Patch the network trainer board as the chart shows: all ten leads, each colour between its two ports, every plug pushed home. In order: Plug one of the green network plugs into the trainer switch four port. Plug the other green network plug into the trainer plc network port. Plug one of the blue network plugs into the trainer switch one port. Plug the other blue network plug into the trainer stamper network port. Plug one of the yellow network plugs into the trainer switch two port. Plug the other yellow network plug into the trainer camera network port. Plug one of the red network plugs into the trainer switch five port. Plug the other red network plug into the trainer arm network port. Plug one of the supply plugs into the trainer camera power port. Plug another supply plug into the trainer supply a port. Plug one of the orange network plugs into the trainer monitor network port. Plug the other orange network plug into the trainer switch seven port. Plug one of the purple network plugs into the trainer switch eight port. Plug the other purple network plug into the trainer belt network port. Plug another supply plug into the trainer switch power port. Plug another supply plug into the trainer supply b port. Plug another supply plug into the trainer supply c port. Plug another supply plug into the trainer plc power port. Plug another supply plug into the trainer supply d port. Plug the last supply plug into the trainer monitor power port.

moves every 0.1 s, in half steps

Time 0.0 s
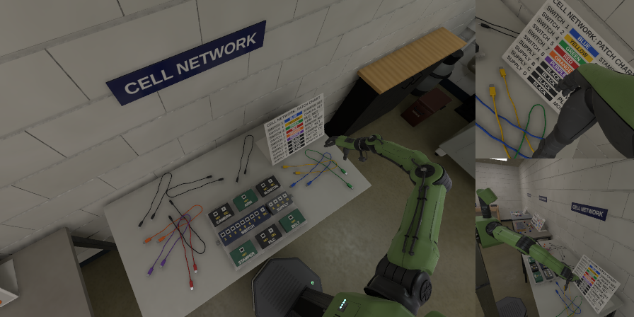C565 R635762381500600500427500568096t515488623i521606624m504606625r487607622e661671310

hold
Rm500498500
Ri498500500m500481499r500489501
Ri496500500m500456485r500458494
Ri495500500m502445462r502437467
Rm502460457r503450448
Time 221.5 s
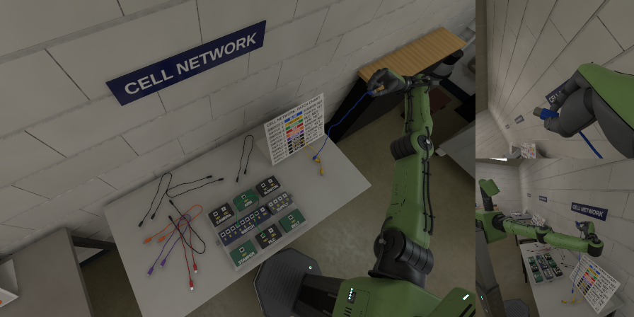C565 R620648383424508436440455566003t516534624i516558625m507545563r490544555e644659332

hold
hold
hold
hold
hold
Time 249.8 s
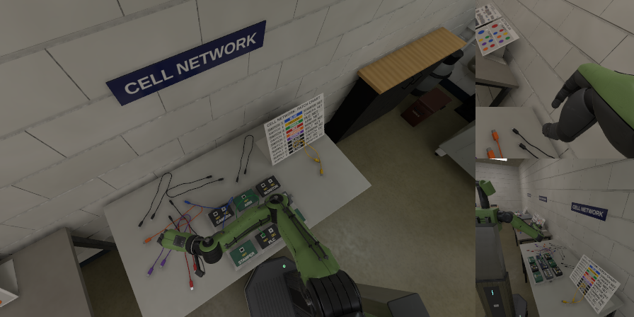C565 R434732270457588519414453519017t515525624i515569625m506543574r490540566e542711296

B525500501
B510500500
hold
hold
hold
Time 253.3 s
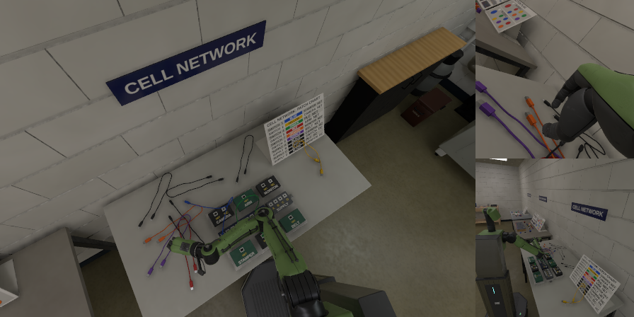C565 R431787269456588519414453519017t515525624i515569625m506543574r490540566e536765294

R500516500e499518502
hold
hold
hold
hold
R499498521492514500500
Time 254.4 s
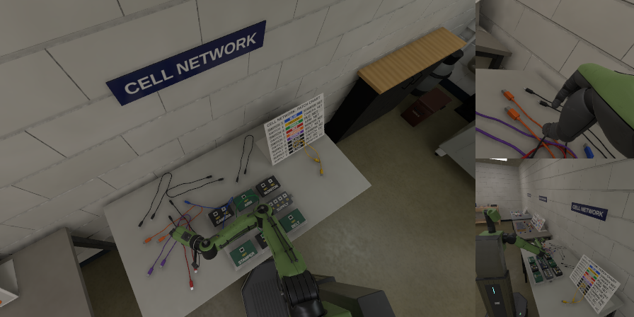C565 R431787282457589516426456550017t515525624i515569625m506543574r490540566e535761299

R505498550484534509500
R505500548484534509500
R507502548486532508500
R507502550486532510500
R509504549486534510500
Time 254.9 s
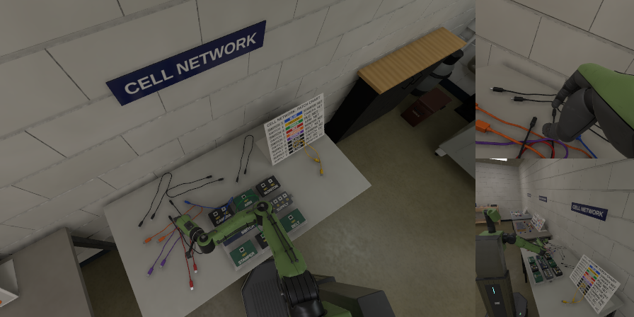C565 R432788295455588516449460576017t515525624i515569625m506543574r490540566e534757301

R511506547487534512500
R511510547487532512500
R512512546487532512500
R514512546487534512500
R516514543487534514500
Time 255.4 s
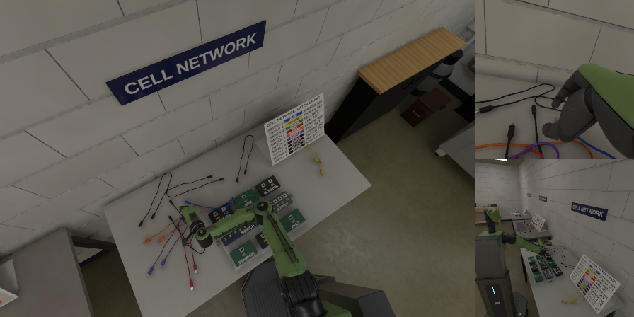C565 R435790308451585519480468592017t515525624i515569625m506543574r490540566e534757301

R515516540487532514500
R516518537487532514500
R520520534487532514500
R520522530487532514500
R521522525488532516500
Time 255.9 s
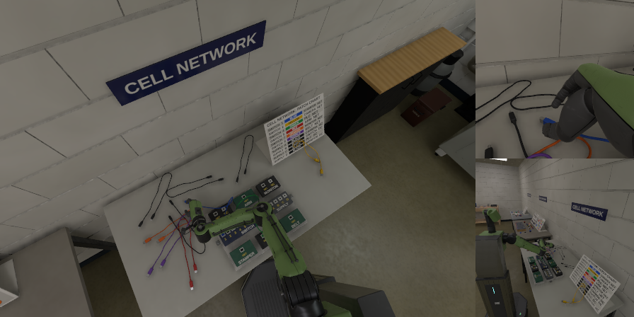C565 R439796318446580524513479597017t515525624i515569625m506543574r490540566e534759300

R522522521488532516500
R523524517490530515500
R522522513491528513500
R514514507494518508500
hold
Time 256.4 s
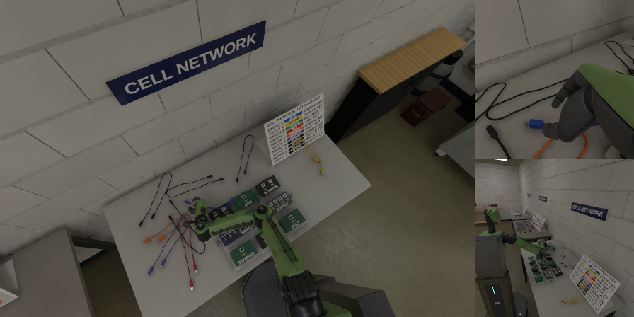C565 R445801322443576531539492592017t515525624i515569625m506543574r490540566e534763297

hold
hold
R490508509497502497500
R480518518495502495500
R476524517493502496500
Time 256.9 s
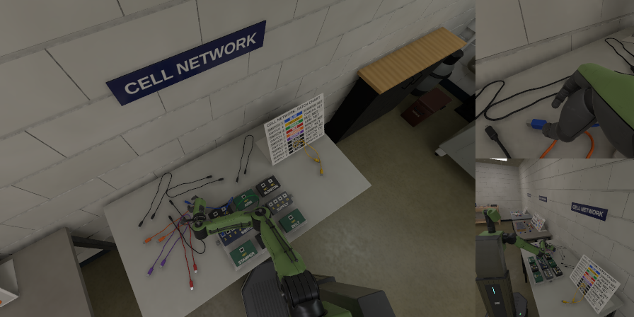C565 R442804325445578530540493591017t515525624i515569625m506543574r490540566e532764295

R477524516492502494500
R481524513492500494500
R484522509
R489520505495498497500
R493518504
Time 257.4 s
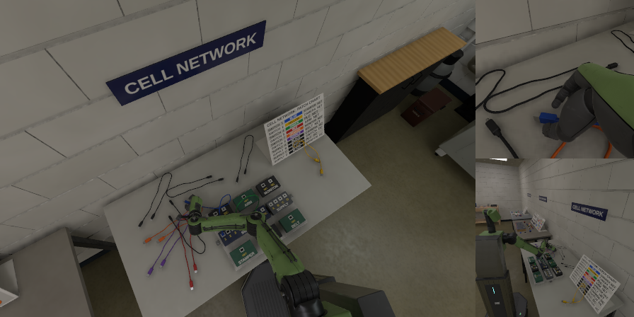C565 R437810328448582525540497592017t515525624i515569625m506543574r490540566e526768291

R496516501498498499500
R498512501
R500506500
hold
R500502500500500500500
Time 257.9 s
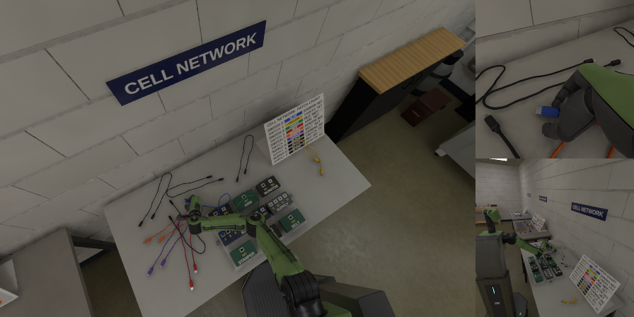C565 R437812328448582524539498592016t516525624i515569625m506543574r490540566e526768290

hold
Rt499499500
hold
R501498504498504494500t498499500
R500494508496512486500
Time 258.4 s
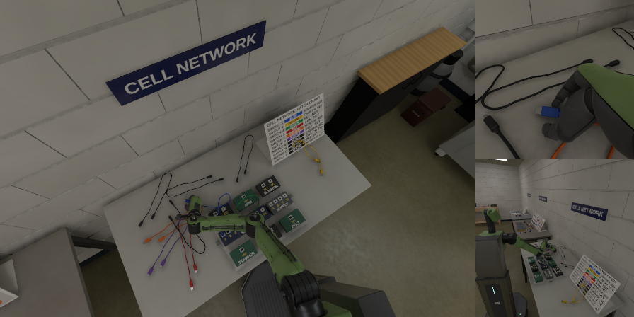C565 R437812328451584524541498591017t515524624i515569625m506543574r490540566e525769289

R500494508494512485500t498499500
R502500506
R505504503t501500500
hold
Rt500501500
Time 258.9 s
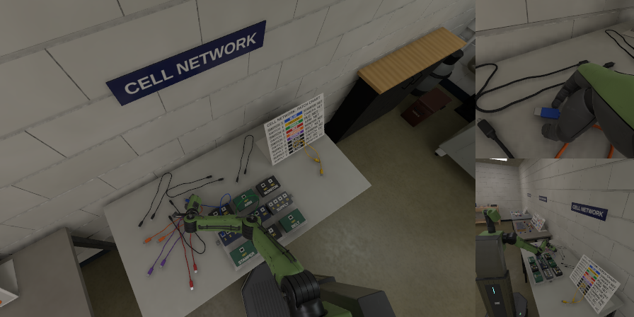C565 R437812329456587524545498589018t516524624i515569625m506543574r490540566e521768287

R501502502
hold
Rt499501500
hold
hold
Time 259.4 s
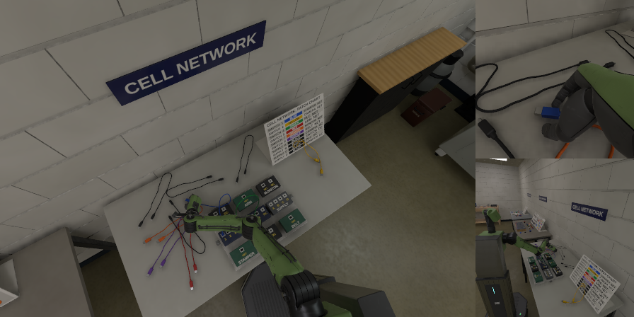C565 R437812329456587524545498589017t516524624i515569625m506543574r490540566e521768287

hold
Rt498502500
hold
hold
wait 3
Rt499506500i499496500
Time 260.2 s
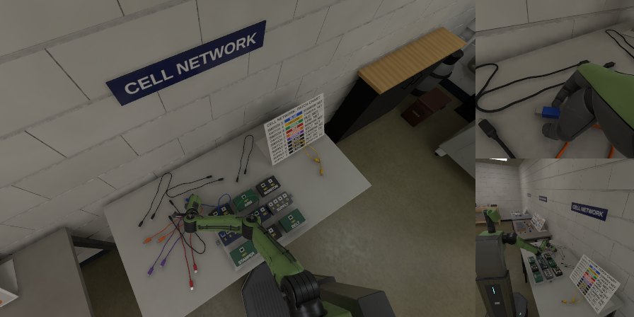C565 R437812329456587524545498590016t515525625i515569625m506543574r490540566e521768287

Rt500505500
Rt500506500i500495500
Rt499505500i500495500
Rt499505500i501495500
Rt499505500i501495500
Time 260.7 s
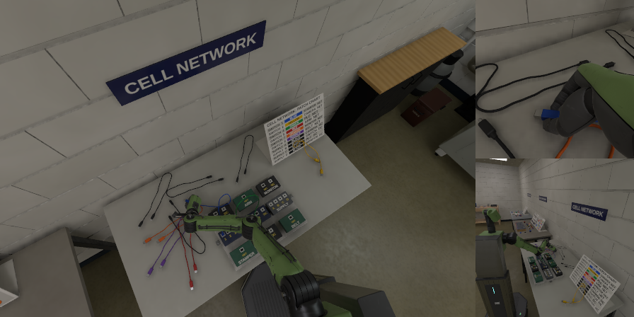C565 R437812329456587524545498589006t517532625i516562626m506543574r490540566e521768287

Rt499506499i501495500
Rt499502499i500499500
Rt499507498i501494498m500500499r500500499
Rt500513495i502487495m500500497r500500497
Rt500518493i503483493
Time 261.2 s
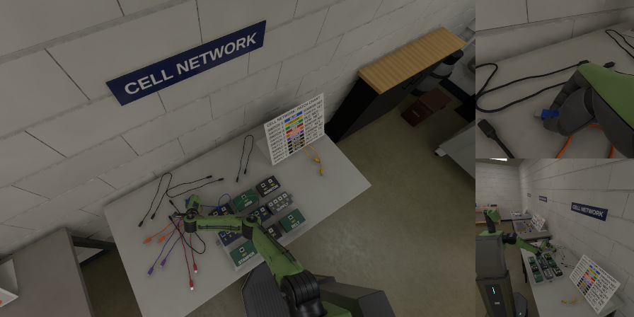C565 R437812329456587524545497589002t517534624i516559625m506544573r490540564e521768287

Rt500516495i502486495m500500497r500500497
Rt499510497i501491497m500500497r500500497
Rt499507498i500494498m500500497
Rm500500497r500500497
Rm500500497
Rm500500497r500501497
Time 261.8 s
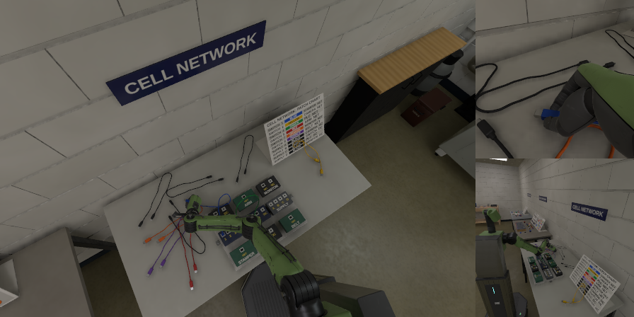C565 R437812329457587524545497589003t517534624i516560625m507544568r490540559e521768287

R500496500t499510497i502490497m500500497
R500486500502502499500t499513496i502487496m500500497
R500472500t500514496i502486495m500501498r500501499
R499460498504502499500m500501498
R499450496505500497500r500501499
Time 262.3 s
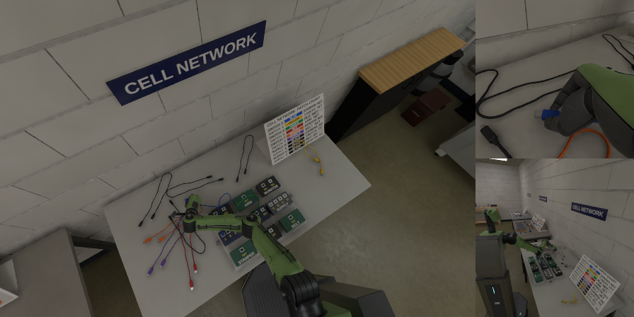C565 R438807329457587526546496589003t516535624i516559625m507545564r490542557e520767288

R496440493507494496500
R496440486509486494500
R495446481512478491500
R493452473513470488500
R492450469513468488500
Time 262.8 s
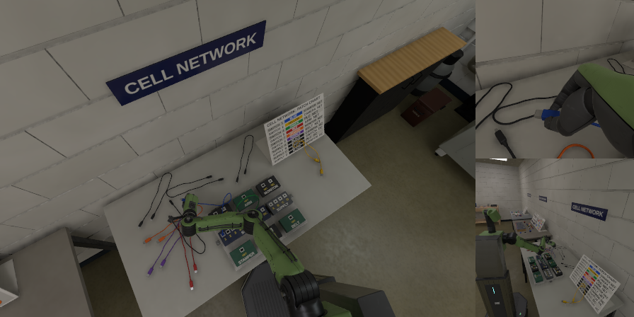C565 R436792325459587528530484594003t516535624i516559625m507545563r490542556e522763293

R491446467513468488500
R491440465515470488500
R490434461516470490500
R491424459518470491500
R492418455518470491500
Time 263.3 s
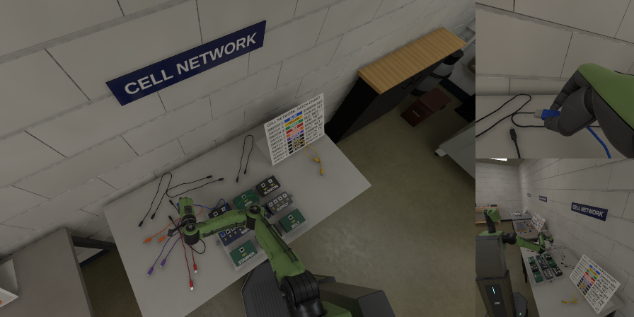C565 R434775315460587530500468595003t516535624i516559625m507545563r490542556e523757297

R495416452520470490500
R499418449521470492500t502515495r500501499
R502426448521470492500i503486495
R505436449520472490500t501514495i502487495
R505446449520472490500
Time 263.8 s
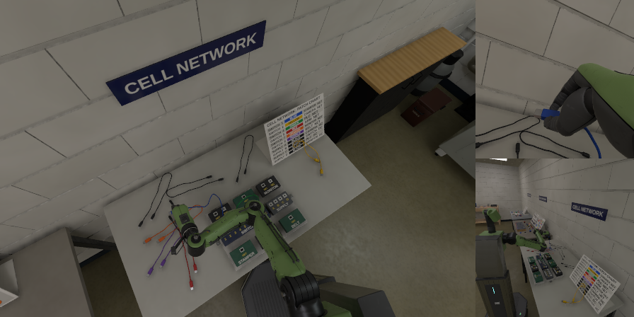C565 R434754302459584535471452583003t517535624i516559625m507545563r490543555e522751300

R504456447520470490500
R504464447520470490500t501513496
R506472447518470491500
R506478447518470491500
R506484447518470491500
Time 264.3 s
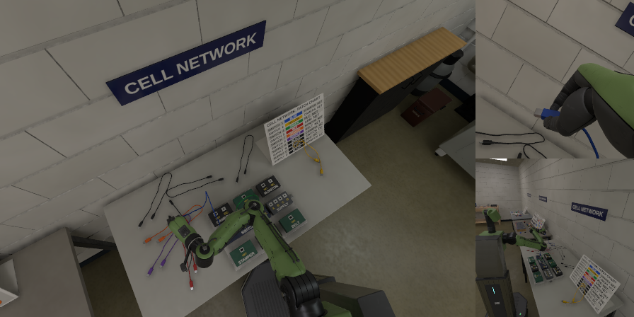C565 R436744288456581539446442561003t517535624i516559625m507545563r490543555e521750300

R508492446520470490500
R510498445520470490500
R510500445518470491500
R508500454517476493500
R505500474510486497500
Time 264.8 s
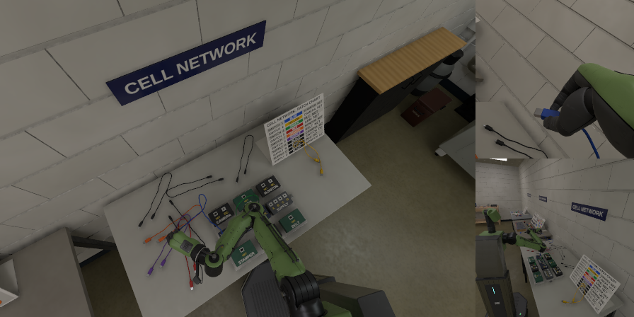C565 R438743274451577541429438532003t517535624i516559625m507545563r490543555e522753298

R502502491502496499500
hold
hold
hold
hold
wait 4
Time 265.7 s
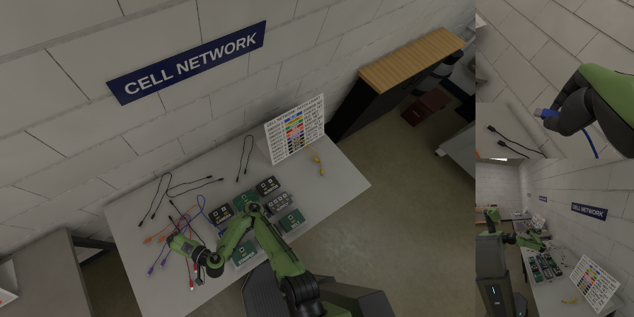C565 R438743273451577541428438531003t517535624i516559625m507545563r490543555e522754298

hold
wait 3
B500500496
B500500485
B500500470
B500500455
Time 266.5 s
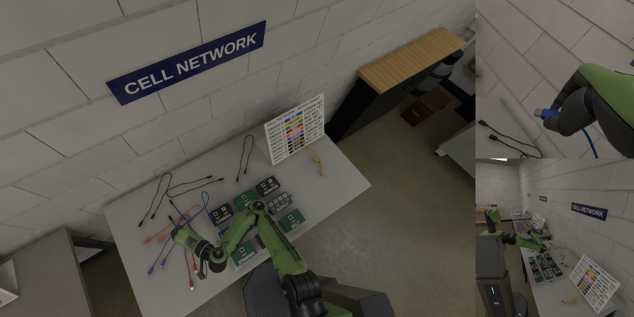C565 R443743281454577544430438535003t517535624i516559625m507545563r490543555e527754301

R503498503t499514496 B500500443
B500500434
B500500430
B500500430
R500500500 B500500435
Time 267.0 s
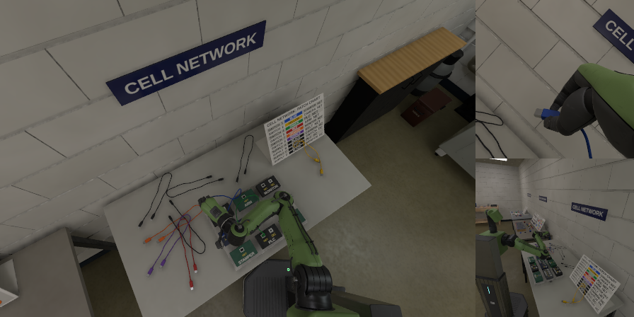C565 R470743313466577554441438551003t517535625i516559625m507545563r490543555e555753311

B500500442
B500500453
B500500466
R499500498 B500500482
R497500497
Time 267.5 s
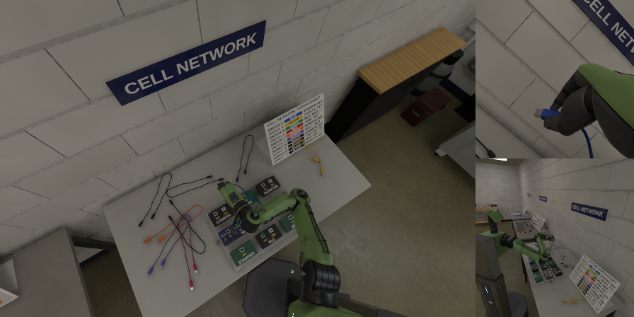C565 R488743327473577558448438559003t516535625i516559625m507545563r490543555e574753314

hold
R499498498
hold
hold
hold
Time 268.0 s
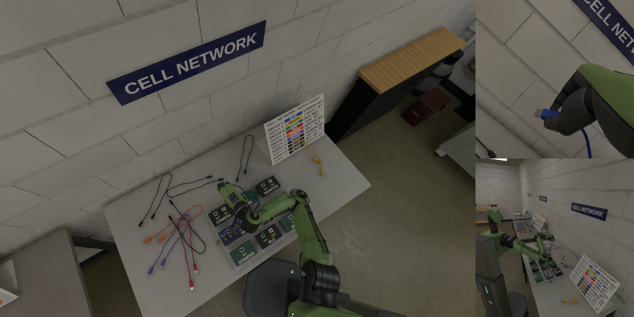C565 R487743327473577558448438559003t516535625i516559625m507545563r490543555e573754314

hold
R500494500e500494500
R500482500e500482500
R500468500e500470500
R502458499e497462500
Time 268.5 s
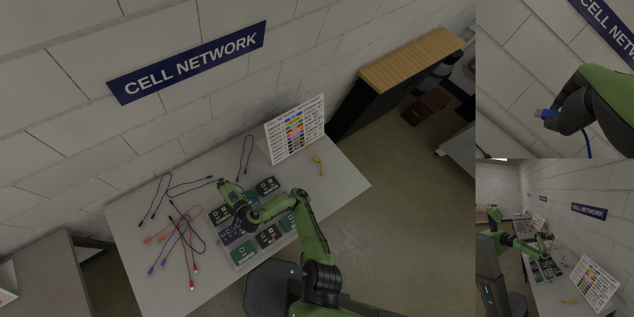C565 R487738327473577558448438559003t516535625i516559625m507545563r490543555e573750313

R502450499e493460498
R500446500e492460499
R500450500e496458498
R500456500e501456502
R502456499e501456502
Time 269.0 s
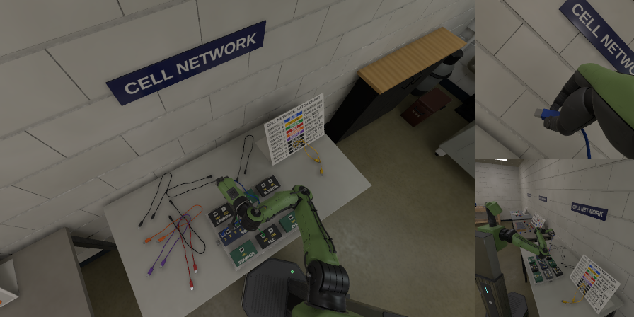C565 R487725327473577558448438559003t516535625i516559625m507545563r490543555e572739313

R503456500e501456502
R500454500e500456500
R500456500e500456500
R500454500e500456500
R500454500e500456500
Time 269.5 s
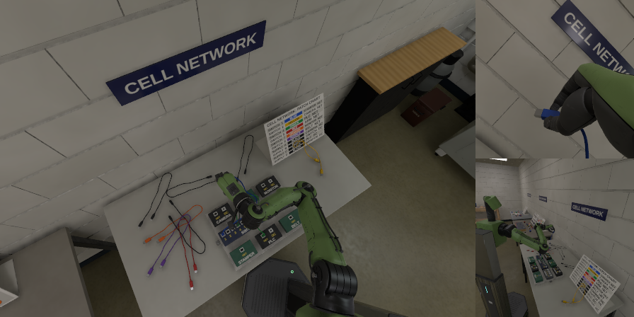C565 R487712327473577558448438559003t516535625i516559625m507545563r490543555e572726313

R500456500e501456502
R500464500e510454502
R500476500e511460504
R502490499
Rt501514495
